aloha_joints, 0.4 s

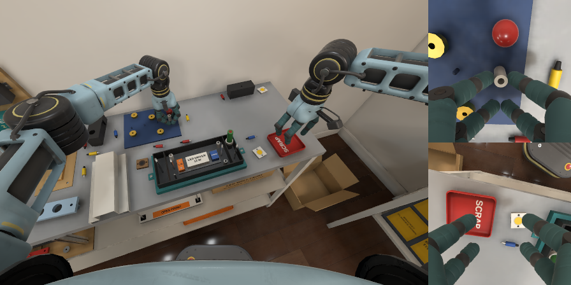R joints 112 55 -115 110 -80 80 110, 453 -232 951, 0 0 -100, -52 86 0, 47, tips 19 -32 131, 19 32 131, -19 32 131, -19 -32 131. L joints 80 19 -92 48 -94 79 -43, 611 180 836, 0 0 -100, 31 -95 0, 13, tips 18 16 131, 19 -14 131, -19 -7 131, -19 9 131. Torso joints 678. Base. Head 0 55. Camera 127 -1 1367, 57 0 -82, 0 -100 0
[1.389, 0.339, -1.608, 0.837, -1.635, 1.379, -0.752, 0.12, 0.018, 0.016, 0.131, 0.019, -0.014, 0.131, -0.019, -0.007, 0.131, -0.019, 0.009, 0.131, 1.959, 0.966, -2.007, 1.917, -1.404, 1.392, 1.915, 0.42, 0.019, -0.032, 0.131, 0.019, 0.032, 0.131, -0.019, 0.032, 0.131, -0.019, -0.032, 0.131, 0.678, 0.000, 0.000, 0.000, 0.001, 0.961]

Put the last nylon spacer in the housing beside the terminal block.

[1.389, 0.338, -1.608, 0.837, -1.635, 1.379, -0.752, 0.00, 0.018, 0.007, 0.129, 0.019, -0.002, 0.127, -0.019, 0.004, 0.126, -0.019, -0.002, 0.126, 1.959, 0.966, -2.007, 1.917, -1.404, 1.392, 1.915, 0.43, 0.019, -0.033, 0.131, 0.019, 0.032, 0.131, -0.019, 0.032, 0.131, -0.019, -0.032, 0.131, 0.678, 0.000, 0.000, 0.000, 0.001, 0.961]
